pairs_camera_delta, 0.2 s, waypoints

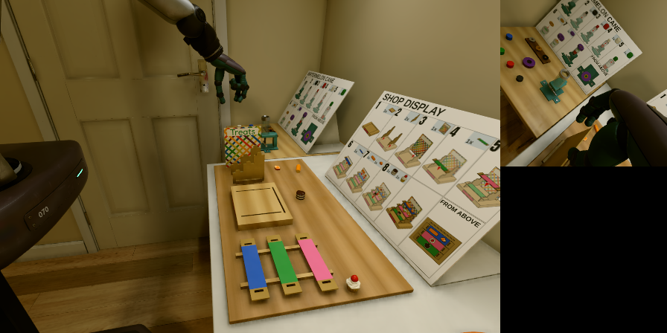R -61 -215 788, 0 90 44, 85 -24 48, 38, tips 15 20 124, 24 71 125, 6 74 125, -10 40 66, -21 39 60. Base. Camera 392, 0 -90 -45

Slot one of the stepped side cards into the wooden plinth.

position x=+16 y=+29 z=-15 rotation rx=-0.1 ry=-11.2 rz=-5.5 grip=-16 thumb thumb_x=+0 thumb_y=+9 thumb_z=+0 index index_x=+0 index_y=-5 index_z=+0 middle middle_x=+0 middle_y=-12 middle_z=+0 ring ring_x=+0 ring_y=+0 ring_z=+0 little little_x=+0 little_y=+0 little_z=+0 | base forward=+0 left=+0 turn_left=+0.0
